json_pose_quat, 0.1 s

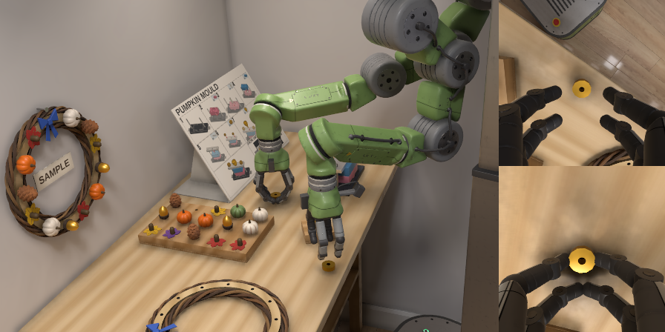R 443 202 17, 0 0 -100, -79 -62 0, 22, tips 18 -19 147, 18 20 146, -18 7 142, -18 -5 142. L 155 379 68, 0 0 -100, -77 64 0, 46, tips 18 31 147, 18 -31 147, -18 -31 146, -18 30 146. Base. Camera -492 1274 818, 62 -65 -44, -75 -65 -9
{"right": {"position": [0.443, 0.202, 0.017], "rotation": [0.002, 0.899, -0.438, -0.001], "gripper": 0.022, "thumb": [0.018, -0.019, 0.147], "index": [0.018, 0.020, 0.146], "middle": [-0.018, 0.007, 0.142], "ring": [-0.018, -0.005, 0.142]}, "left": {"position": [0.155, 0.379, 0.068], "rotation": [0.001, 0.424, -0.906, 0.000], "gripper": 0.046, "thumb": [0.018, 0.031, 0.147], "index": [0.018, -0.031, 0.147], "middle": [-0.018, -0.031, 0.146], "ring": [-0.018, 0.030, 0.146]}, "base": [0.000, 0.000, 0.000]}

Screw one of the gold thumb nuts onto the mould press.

{"right": {"position": [0.443, 0.203, 0.016], "gripper": 0.007, "thumb": [0.018, -0.003, 0.140], "index": [0.018, -0.001, 0.138], "middle": [-0.018, 0.001, 0.139], "ring": [-0.018, 0.001, 0.139]}, "left": {"position": [0.160, 0.385, 0.043], "gripper": 0.045, "middle": [-0.018, -0.032, 0.146]}}
